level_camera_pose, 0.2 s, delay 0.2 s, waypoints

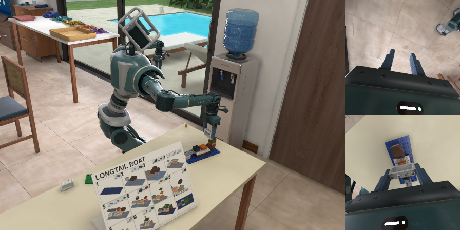R 251 836 1421, 0 100 0, 51 0 -86, 63. L -72 812 2405, -1 100 0, -54 0 -84, 41. Base. Camera 967, 3 46 89, 100 -6 0
R563709605500600500551500414063 L482703851499600500446500416041 B500500500

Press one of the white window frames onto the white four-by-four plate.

R562711606500600500554500416044 L482703851499600500445500416041
